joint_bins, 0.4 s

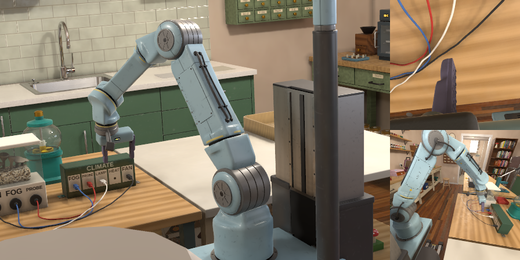R joints 77 25 13 104 -29 48 23, 247 -486 145, 0 -23 -97, -100 -1 0, 72. Torso joints 458. Camera 774 1333 653, -40 -89 -23, -90 42 -6

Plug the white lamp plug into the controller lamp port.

done
